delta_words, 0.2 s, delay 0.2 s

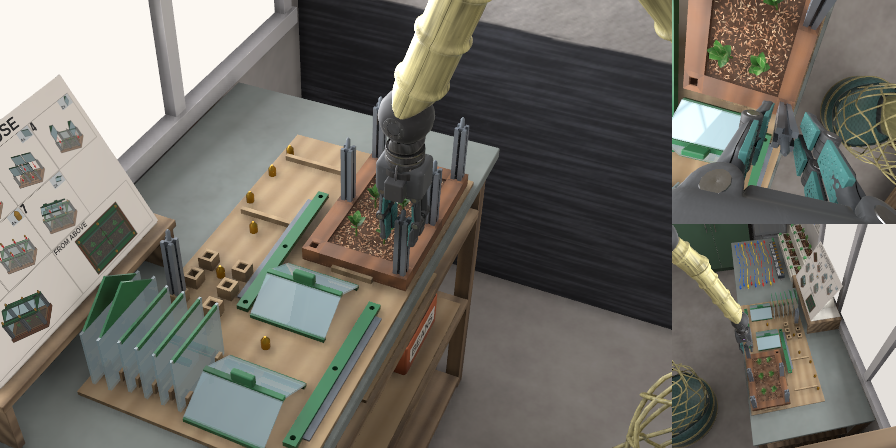R 105 1045 1217, 1 100 3, 91 0 -42, 36. Camera 1188, 0 65 76, 100 1 0

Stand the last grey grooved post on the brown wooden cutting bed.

R left 1 up 51
